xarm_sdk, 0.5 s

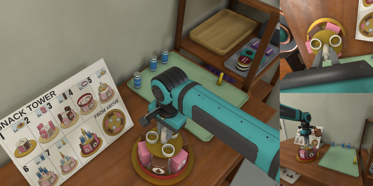R 642 -15 157, 0 1 -100, 99 16 0, 23. Camera 305 364 918, 51 -42 -75, -64 -77 -1
arm.set_servo_cartesian([642.0, -14.9, 156.8, 179.8, -0.4, 99.5])
arm.set_gripper_position(178)

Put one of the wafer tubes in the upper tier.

arm.set_servo_cartesian([641.6, -14.8, 161.5, 179.7, -0.4, 99.4])
arm.set_gripper_position(310)
